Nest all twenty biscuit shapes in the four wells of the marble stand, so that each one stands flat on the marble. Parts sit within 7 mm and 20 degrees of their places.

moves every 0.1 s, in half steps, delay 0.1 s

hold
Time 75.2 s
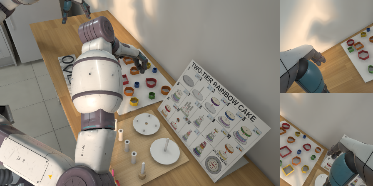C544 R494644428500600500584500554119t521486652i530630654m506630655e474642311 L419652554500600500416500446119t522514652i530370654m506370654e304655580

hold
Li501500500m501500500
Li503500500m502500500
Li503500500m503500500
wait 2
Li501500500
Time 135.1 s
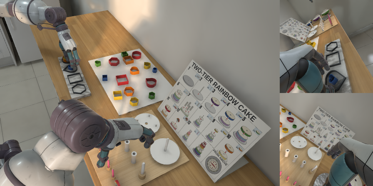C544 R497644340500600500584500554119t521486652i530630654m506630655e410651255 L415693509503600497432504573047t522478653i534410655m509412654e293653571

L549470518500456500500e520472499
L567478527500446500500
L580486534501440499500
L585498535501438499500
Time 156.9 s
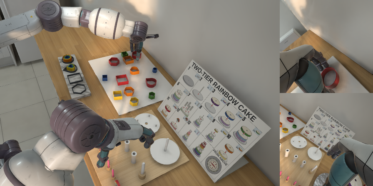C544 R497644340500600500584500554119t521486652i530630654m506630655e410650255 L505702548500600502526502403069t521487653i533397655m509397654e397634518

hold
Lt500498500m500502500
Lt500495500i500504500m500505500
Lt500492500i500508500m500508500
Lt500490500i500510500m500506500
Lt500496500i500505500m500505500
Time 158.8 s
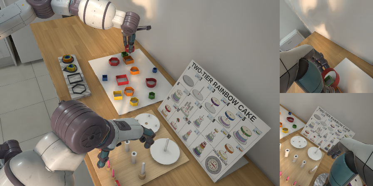C544 R497645340500600500584500554119t521486652i530630654m506630655e410651255 L491688545501600503526503403049t521478653i534406655m509410654e384620530

L380500476e410474564
L380500476e413476555
L379502477e413480550
L379500477e414486546
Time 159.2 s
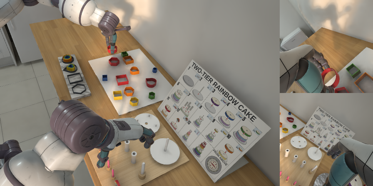C544 R497645340500600500584500554119t521486652i530630654m506630655e410651255 L465688539501600503525503403049t521478653i534406655m509410654e364612544

L380500476e415488541
L380502476e416492537
L380502476e415492533
L379504477e418500530
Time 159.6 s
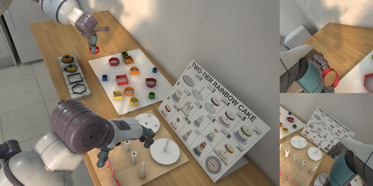C544 R497644340500600500584500554119t521486652i530630654m506630655e410651255 L438688534501600503525503403049t521478653i534406655m509410654e344609553

L382504477e417502527
L393510480e427506522
L409512481e440508518
L434512485
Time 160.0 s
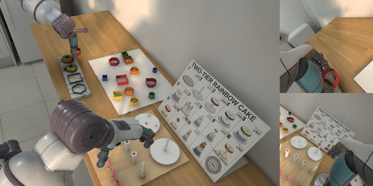C544 R496644340500600500584500554119t521486652i530630654m506630655e410651255 L413689529501600503525503403049t521478653i534406655m509410654e326609560

L459512492
L480508498
hold
L500502500
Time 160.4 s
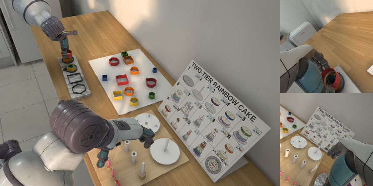C544 R497644340500600500584500554119t521486652i530630654m506630655e410651255 L403691527500600503525502403049t521478653i534406655m509410654e319611562

hold
hold
hold
L500502500
L501506501
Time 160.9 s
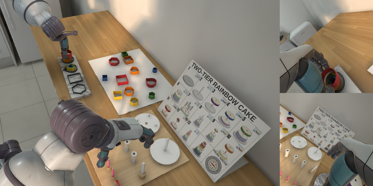C544 R497644340500600500584500554119t521486652i530630654m506630655e410651255 L403691527500600502525502403049t521478653i534406655m509410654e319611562

L501508501
L500510500
L500512500
L500512500m500503499
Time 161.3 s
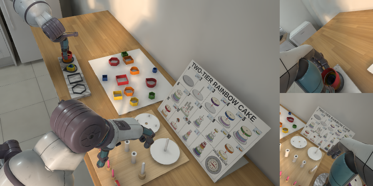C544 R497644340500600500584500554119t521486652i530630654m506630655e410651255 L403693527499600502525502403049t521478653i534406655m509410654e320612562

L501510499
L501512499
L500500500
hold
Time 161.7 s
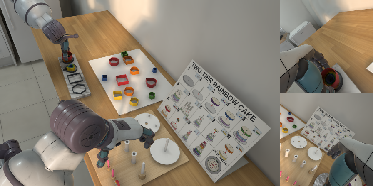C544 R497644340500600500584500554119t521486652i530630654m506630655e410651255 L403695527499600503525503403049t521478653i534407655m509410653e321613562

hold
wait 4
L500498503
L497496506
L497500503
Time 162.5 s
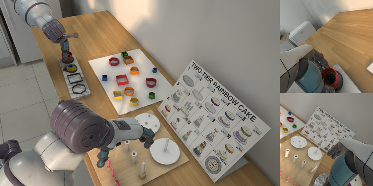C544 R497644340500600500584500554119t521486652i530630654m506630655e410651255 L403694527499600502525502403049t521478653i534407655m509410653e320613562

L497508500
L500512500
L501514501
L500500500
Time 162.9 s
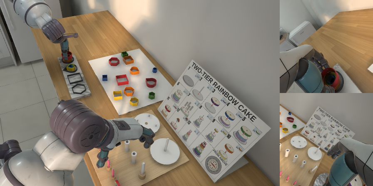C544 R497644340500600500584500554119t521486652i530630654m506630655e410651255 L403695528500600502525502403048t521477653i534407655m509410653e320614563

hold
hold
hold
hold
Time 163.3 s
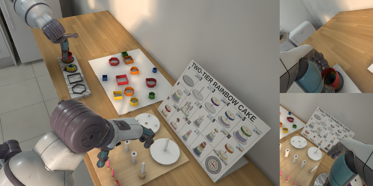C544 R497644340500600500584500554119t521486652i530630654m506630655e410651255 L402695528500600502525502403048t521477653i534407655m509411653e320614563

Lt502490498
hold
L500494500
L500488500
hold
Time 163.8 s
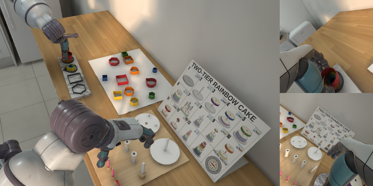C544 R497644340500600500584500554119t521486652i530630654m506630655e410651255 L403695528499600502525502403048t522477653i534407655m509411653e320614563

hold
L500500500
hold
hold
L499500499504500496500
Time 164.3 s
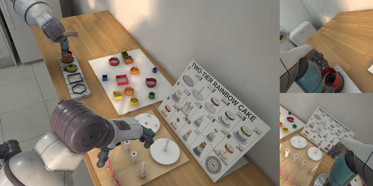C544 R497644340500600500584500554119t521486652i530630654m506630655e410651255 L402693528499600502525502403048t522477653i534407655m509411653e319613563

L497502497510500490500
L497502497514500488500
L497502497514500488500
L500506497508500491500
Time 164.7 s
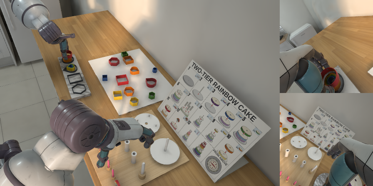C544 R497644340500600500584500554119t521486652i530630654m506630655e410651255 L402694528505599509526507404048t522477653i534407655m509411653e319614563

L501510499
L500512500
L500512500
L500500500
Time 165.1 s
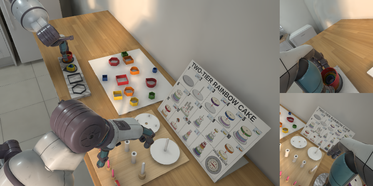C544 R497644340500600500584500554119t521486652i530630654m506630655e410651255 L402695528509599512526509404048t522477653i534406655m509411653e320615563

hold
hold
hold
hold
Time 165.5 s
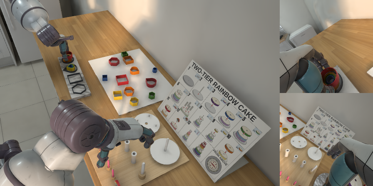C544 R497644340500600500584500554119t521486652i530630654m506630655e410651255 L402695528509599512526509404048t522477653i534406655m509411653e320615563

hold
L500494500
L500490500
L500492500
hold
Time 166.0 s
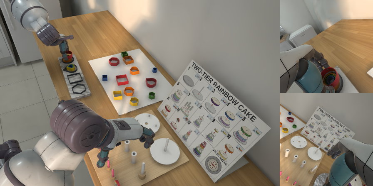C544 R497644340500600500584500554119t521486652i530630654m506630655e410651255 L402694528509599512526509404048t522477653i534406655m509411653e320614563

hold
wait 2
L499502499503500500500
L500504497
L500508497
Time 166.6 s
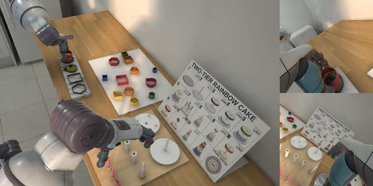C544 R497644340500600500584500554119t521486652i530630654m506630655e410651255 L402694527509599513526510404048t522477653i534406655m509411653e320614563

L500510500
L500512500
L500512500
L500498500t500492500m500503499
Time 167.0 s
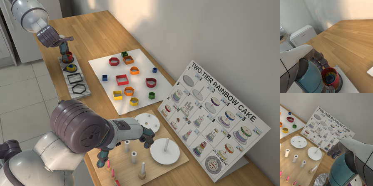C544 R497644340500600500584500554119t521486652i530630654m506630655e410651255 L402696527509599513526510404048t522477653i534406655m509411653e321615563

hold
hold
hold
hold
hold
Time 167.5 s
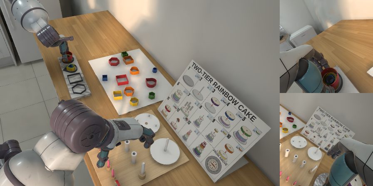C544 R497644340500600500584500554119t521486652i530630654m506630655e410651255 L402695527509599513526510404048t521478653i534407655m509412653e321615563

L499496499
L499492499m500501500
L500492500
hold
hold
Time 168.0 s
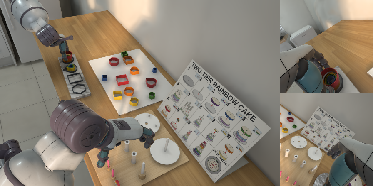C544 R497644340500600500584500554119t521486652i530630654m506630655e410651255 L402694527509599513526510404048t521478653i534407655m509411653e321615563

hold
L499500501501500499500
L495500506503500497500i499507499
L495502506t501492499
L496508502500500497500
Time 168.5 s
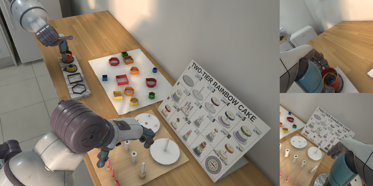C544 R497645340500600500584500554119t521486652i530630654m506630655e410651255 L402694528510598514526511404048t521477653i534407655m509411653e320615563

L499512501
L500512500
L501512501
L500498500t501491499
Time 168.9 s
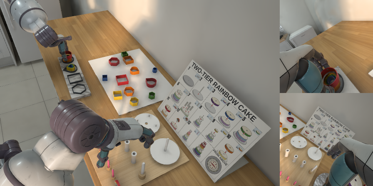C544 R497644340500600500584500554119t521486652i530630654m506630655e410651255 L401696528512598514526511404048t521477653i534407655m509411653e319616564

hold
hold
hold
hold
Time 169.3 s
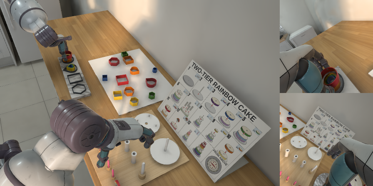C544 R497644340500600500584500554119t521486652i530630654m506630655e410651255 L401695528512598514526511404048t521477653i534406655m509411653e319616564

hold
L500496500
L500492500
L500492500
hold
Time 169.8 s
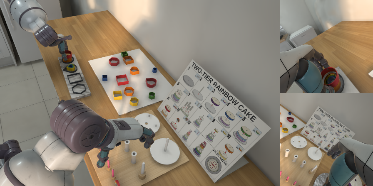C544 R497644340500600500584500554119t521486652i530630654m506630655e410651255 L401694528512598514526511404048t521477653i534406655m509411653e319616563

hold
hold
L500486500
L503476500500500503500
L521480495496504516500
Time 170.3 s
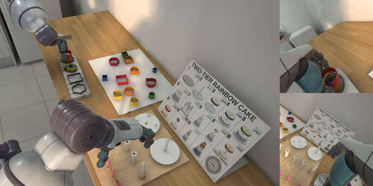C544 R497645340500600500584500554119t521486652i530630654m506630655e410651255 L401693528511598514526511404048t521477653i534406655m509411653e318615563

L542494490491510527500e556480481
L567500483492520523500e563480479
L585500476495528509500e560486479
L602500469496534499500e559492481
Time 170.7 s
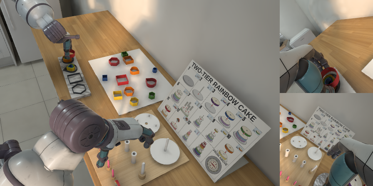C544 R497644340500600500584500554119t521486652i530630654m506630655e410651255 L409691526498600510517510402048t521477653i534406655m509411653e328612560

L613500466494540497500e562502481
L620502465494542497500e562506481
L619508466494542497500e559504478
L608514469494538497500
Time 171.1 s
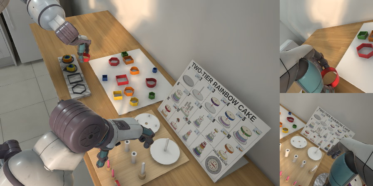C544 R496644340500600500584500554119t521486652i530630654m506630655e410651255 L433691518499600506489506401048t521477653i534406655m509411653e342611555

L591516476496532496500
L566518482496524496500
L541520489497516497500
L518532495498510496500e511516500
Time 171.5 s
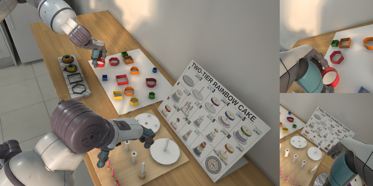C544 R497645340500600500584500554119t521486652i530630654m506630655e410651255 L453694513499600503466502406048t521477653i534406655m509411653e353614551

L504542498e504518504
L499530499
L500510500
L500500500
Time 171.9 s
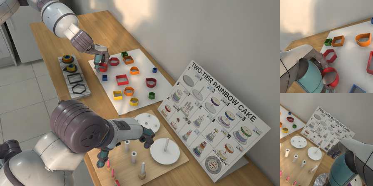C544 R497645340500600500584500554119t521486652i530630654m506630655e410651255 L456701512500600502462502408048t521477653i534406655m509411653e355617551

hold
hold
L500506500t502491499
L500510500
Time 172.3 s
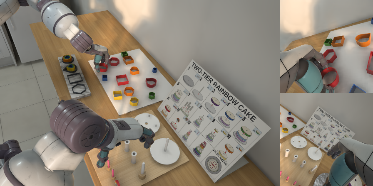C544 R497644340500600500584500554119t521486652i530630654m506630655e411651255 L456701512501600502462502408048t521477653i534406655m509411653e355617551

L500512500
L500512500
L500512500
L500500500
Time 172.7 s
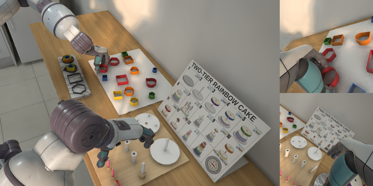C544 R497644340500600500584500554119t521486652i530630654m506630655e410651255 L456703512501600502462502408048t522477653i534407655m509411653e355619552

hold
Lt501491499
hold
hold
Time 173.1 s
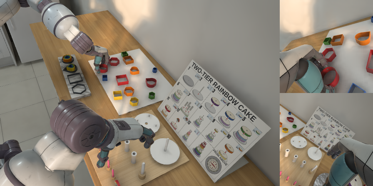C544 R497645340500600500584500554119t521486652i530630654m506630655e411651255 L456703512501600502462502408048t522477653i534406655m509411653e355619552

hold
L500502500t501492499i499507499
Lt500497500i499503500m500501500
Lt500501500i500499500m500499500
hold
Lt500501500i500499500m500499500
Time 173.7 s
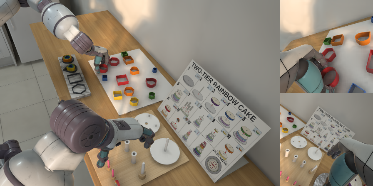C544 R497644340500600500584500554119t521486652i530630654m506630655e411651255 L456703512501600502462502408050t522478653i534405655m509411653e355619552

Lt500501500m500499500
Lt500502500i500498500m500497500
L500496500t500506500i500494500m500491500
L500466500t500510500i500490500m500489501
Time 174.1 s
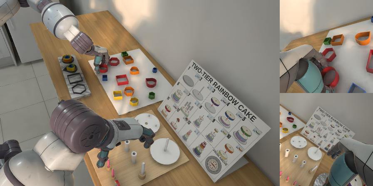C544 R497644340500600500584500554119t521486652i530630654m506630655e411651255 L456703512501600502462502408054t522480653i534403655m509408653e355619552

L501438501500498500500t500508500i500494500m500491501
L500446500500486500500t500503500i500499500e505472486
L501472499500476500500e519476480
L507488496500472503500
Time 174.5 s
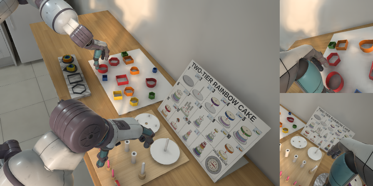C544 R496644340500600500584500554119t521486652i530630654m506630655e411651255 L456693512501600502468502405070t522488653i534397655m509398654e354615551

L510494493500472503500
L507496496501482501500
hold
hold
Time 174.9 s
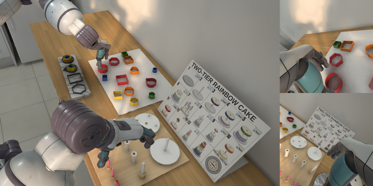C544 R497645340500600500584500554119t521486652i530630654m506630655e411651255 L457692511500600502484502401069t522487653i534397655m509398654e360613547

L500500500500500500500
L501504499
L503516500
L503528500
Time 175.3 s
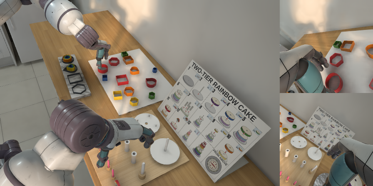C544 R497644340500600500584500554119t521486652i530630654m506630655e411651255 L457692511500600502484502401069t522487653i534397655m509398654e361613546

L503530500
L500528500
L500526500
L500526500e503510503
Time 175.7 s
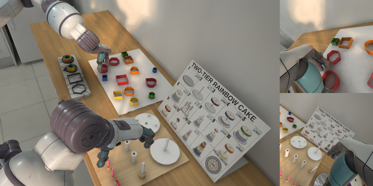C544 R497644340500600500584500554119t521486652i530630654m506630655e411651255 L457699511500600502484502401069t522487653i534397655m509398654e362617547

L500516500e503504500
Le500500500
hold
hold
Lt500497500i500501500m500502500
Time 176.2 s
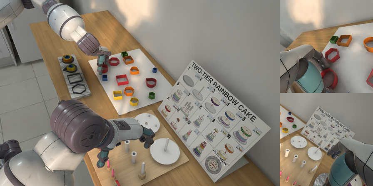C544 R497644340500600500584500554119t521486652i530630654m506630655e411651255 L458702511500600502484502401069t522487653i534397655m509398654e363618547

Lt500494500i500505500m500505500
Lt500491500i500508500m500508500
Lt499490500i500510500m500505500
Lt499496500i500505500m500505500
Lt500501500i500501500m501500500
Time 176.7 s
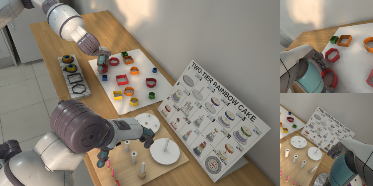C544 R497644340500600500584500554119t521486652i530630654m506630655e411651255 L458702511500600502484502401054t522479654i534405655m509405654e363618547

Lt501498499i500502499m500502499
Lt501492499i499504499m500503499
L500498500t501490499i499505499m500504499
L500480500
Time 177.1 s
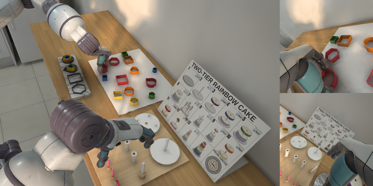C544 R497644340500600500584500554119t521486652i530630654m506630655e411651255 L458702511500600502484502401053t521479653i534406655m509406654e363618547

L499460501t501490498i500507499m500505499
L493452502499500499500m500506499e483474501
L482456505e473472505
L454460514t500490499
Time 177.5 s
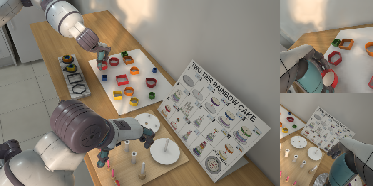C544 R497644340500600500584500554119t521486652i530630654m506630655e411651255 L457695511500600502484502401050t522477653i534407654m509407654e361615547

L423468524
L398480533e405492543
L380492538e388498546
L371500539e377506547
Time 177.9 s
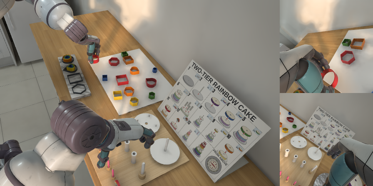C544 R497645340500600500584500554119t521486652i530630654m506630655e410651255 L442688516501600502484502401050t522478653i534407654m509408654e346611554

L374504538e377514541
L387510537e388522532
L403516530e400522525
L430516519e428518515
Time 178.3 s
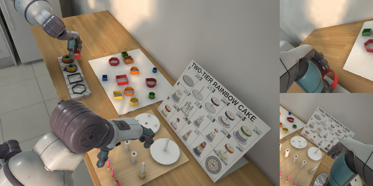C544 R496644340500600500584500554119t521486652i530630654m506630655e410651255 L415689524502600502484502401050t522477653i534407654m509408654e319614563

L455514513e456516509
L480508506e483510503
L494504503
hold
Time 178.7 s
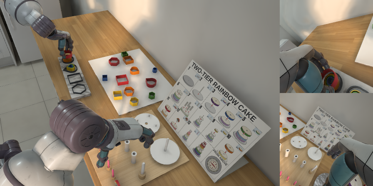C544 R496644340500600500584500554119t521486652i530630654m506630655e410651255 L404691527501600502484502401050t522477653i534407654m509408654e307618565

L500500500
hold
L499504501
L497508503
